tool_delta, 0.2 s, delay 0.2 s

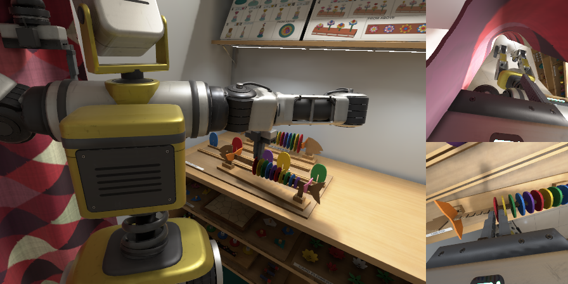R 191 389 808, 0 100 0, 72 0 -70, 9. L -394 87 555, 0 100 0, 98 0 22, 110. Base. Camera 520, 1 38 92, 100 -3 0

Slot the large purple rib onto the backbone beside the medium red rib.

R533491476500500540511 L500500500 B500500500
